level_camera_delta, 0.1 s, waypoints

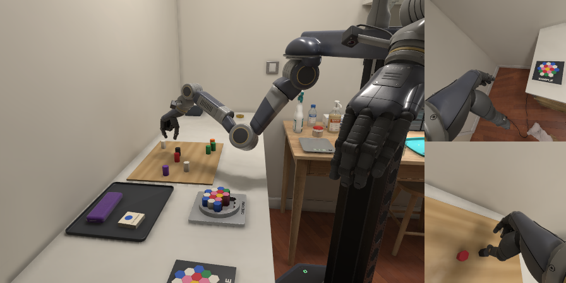R -192 413 1203, 0 100 0, -89 0 45, 19, tips 15 23 124, 15 71 125, 7 44 74, -10 41 66, -21 39 60. L 213 169 373, 0 100 0, 79 0 62, 96, tips 15 12 123, 21 -106 124, 4 -106 125, -13 -107 122, -28 -104 102. Base. Camera 522, 0 34 94, 100 1 0

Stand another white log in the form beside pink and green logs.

R477500548501502501501t500500500i500500500m500500500r500500500l500500500 L500500500 B500500501
